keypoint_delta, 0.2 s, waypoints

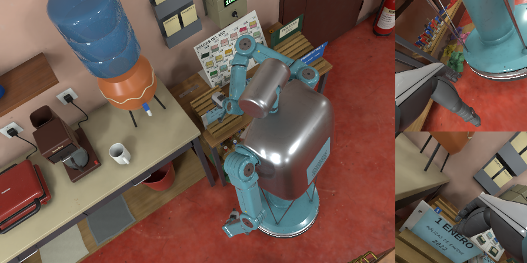R -143 1424 933, -17 95 26, -52 -31 80, 7, tips 15 36 125, 21 58 125, 4 58 125. L -106 1921 434, -1 99 -14, -7 -14 -99, 96, tips 15 12 123, 21 -106 124, 4 -106 125. Base. Camera 2327, -15 87 48, 99 17 0

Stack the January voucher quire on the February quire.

R499510501502501498502502498t500499500i500500500m500499500 L499500499502501501502501502t500500500 B500500500
